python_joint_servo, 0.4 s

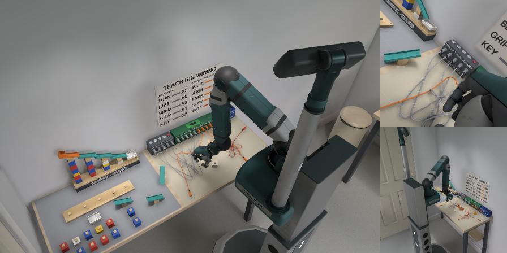R joints -15 53 136 -42 12, 419 119 103, -9 10 -99, 99 10 -8, 12, tips 17 28 106, 17 66 108, 7 44 74. Torso joints 796. Base. Camera -348 838 1449, 53 -45 -71, -63 -77 1
arm.servo_j([-0.263, 0.930, 2.370, -0.735, 0.203])
arm.gripper.move(0.012)
arm.move_thumb(0.017, 0.028, 0.106)
arm.move_index(0.017, 0.066, 0.108)
arm.move_middle(0.007, 0.044, 0.074)
torso.move(0.796)
base.move(0.000, 0.000, 0.000)

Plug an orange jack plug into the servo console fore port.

arm.servo_j([-0.507, 1.093, 2.300, -0.891, 0.039])
arm.move_index(0.017, 0.066, 0.107)
